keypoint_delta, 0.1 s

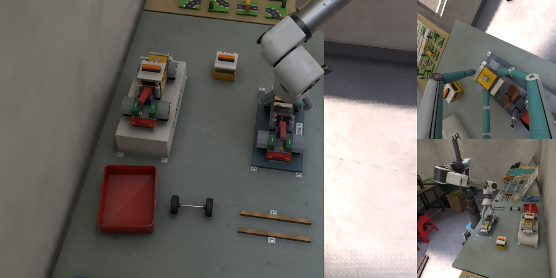R 224 945 883, 8 82 57, -11 57 -81, 61, tips 0 -37 200, 32 18 200, -32 18 200. Camera 1016, 3 79 61, 100 -3 0

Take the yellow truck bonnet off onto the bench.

R500503500500500500500499500t500500499i500500499m500500500
